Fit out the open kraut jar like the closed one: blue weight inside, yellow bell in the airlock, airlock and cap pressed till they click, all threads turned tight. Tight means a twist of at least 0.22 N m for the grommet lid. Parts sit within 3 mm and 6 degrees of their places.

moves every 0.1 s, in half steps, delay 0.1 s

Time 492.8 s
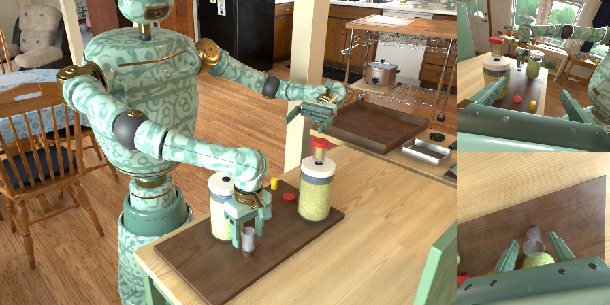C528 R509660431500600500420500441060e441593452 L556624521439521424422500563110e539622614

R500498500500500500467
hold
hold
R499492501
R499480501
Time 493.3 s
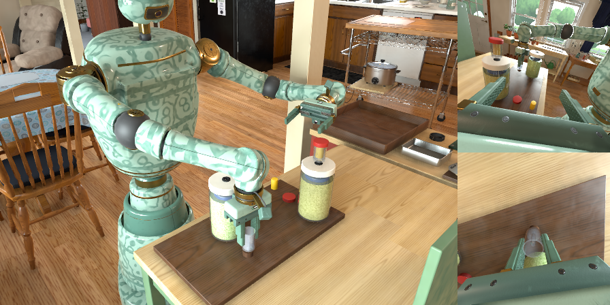C528 R509660431500600500419500441033e441593453 L556624521439521424422500563110e539622614

R500456500500498500500
R500428500500496500500
R499406499500494500500
R499394499500490500500
R499388499500488500500
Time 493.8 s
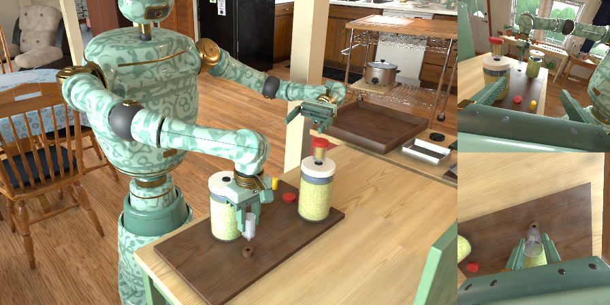C528 R509646431500600500421500439033e440585450 L556624521439521424422500563110e539622614

R499386501500486500500
R492388509500484500500
R485394522501480501500e483444500
R470412543501474501500
R455442568500468500500
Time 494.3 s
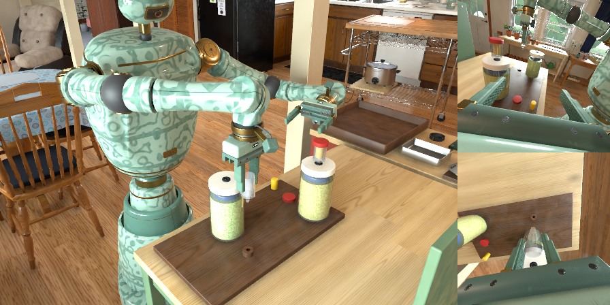C528 R508617433501600500430501428033e438568450 L556624521438520424422500563110e539622614

R446470581500468500500
R444494582501470501500
R459514563501478501500
R480526533501488501500
R493524510
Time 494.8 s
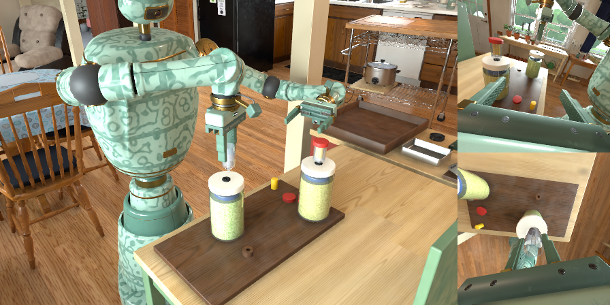C528 R496611451500600499451500413033e424562443 L556624521439520424422500563110e539622614

R499514501
hold
hold
hold
R503500503
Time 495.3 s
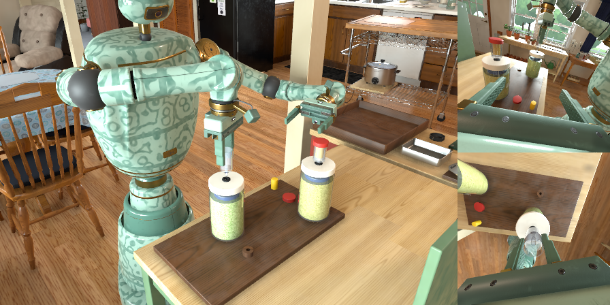C528 R496614452500600500453500412033e424564442 L556624521439521424422500563110e539622614

R504502504
R502504504
R499506501
R499508499
R500510500
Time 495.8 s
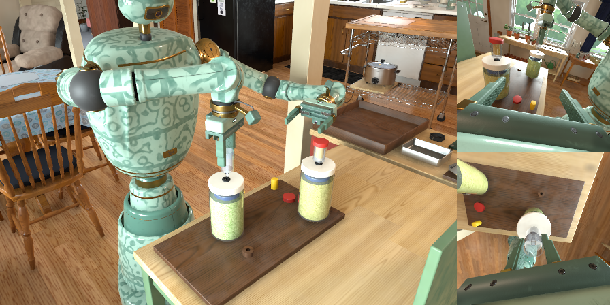C528 R496615452500600500453500412033e425565443 L556624521439521424422500563110e539622615

R499510501
R499508501
R499506501
R499506501
hold
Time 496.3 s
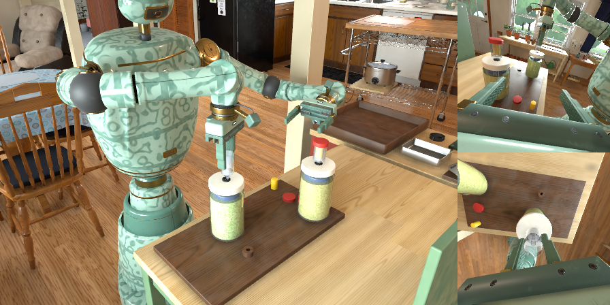C528 R496617452500600500453500412033e425566442 L556624521439521424422500563110e539622615

hold
R499508501
hold
R500508500
R500506500
R497506500
hold
R497506503
